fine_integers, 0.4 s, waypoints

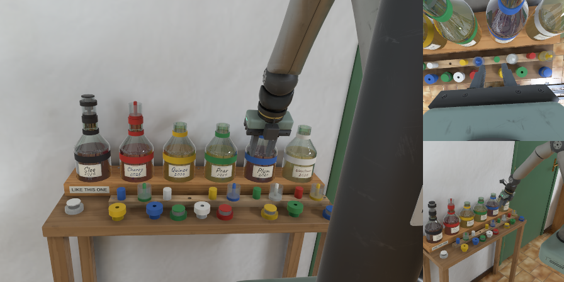R 541 22 915, 34 -1 -94, -3 -100 0, 34. Base. Camera -205 273 1228, 92 -14 -35, -13 -99 6
54095,2240,91512,30909,-398,5494,3419,0,0,0

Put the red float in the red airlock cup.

55563,-11348,83129,30901,-405,5483,3419,0,-14,0
